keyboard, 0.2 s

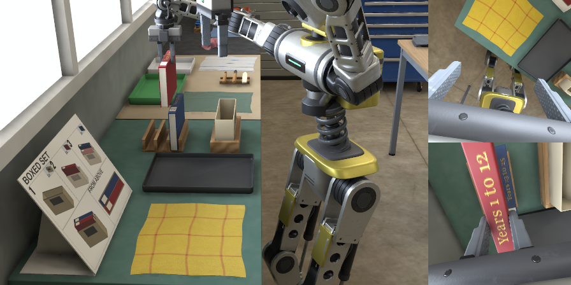R -181 507 1886, 0 100 1, 100 0 -8, 28. L -8 307 1260, 0 100 0, -32 0 95, 110. Base. Camera 826, -1 40 91, 100 3 0

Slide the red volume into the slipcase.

R> d35 f1 s3 x27
